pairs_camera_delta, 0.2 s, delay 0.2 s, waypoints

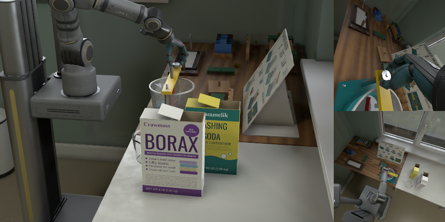R 33 -180 1903, 2 91 42, 80 -27 54, 30, tips 13 18 104, 17 61 106, 3 61 105. Base. Camera 821, -1 -91 -42

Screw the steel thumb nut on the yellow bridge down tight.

position x=-1 y=+5 z=+1 rotation rx=-0.7 ry=-54.0 rz=-25.3 grip=-1 thumb thumb_x=-1 thumb_y=+0 thumb_z=+0 index index_x=+0 index_y=+0 index_z=+0 middle middle_x=+0 middle_y=+0 middle_z=+0 | base forward=+0 left=+0 turn_left=+0.0
